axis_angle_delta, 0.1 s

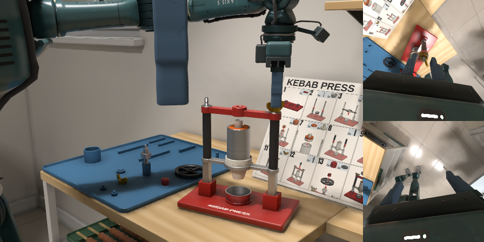R 378 -325 383, 0 0 -100, 0 -100 0, 110. L 596 175 262, -1 1 -100, -25 -97 0, 36. Base. Camera 376 -652 425, 3 97 -24, 100 -3 -2

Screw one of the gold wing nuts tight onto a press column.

right position: 0.0 0.0 0.0
left position: 0.0 0.0 0.0; rotation: -0.25 0.08 -0.96 0.1; gripper: 2.6
base: 0.0 0.0 0.0
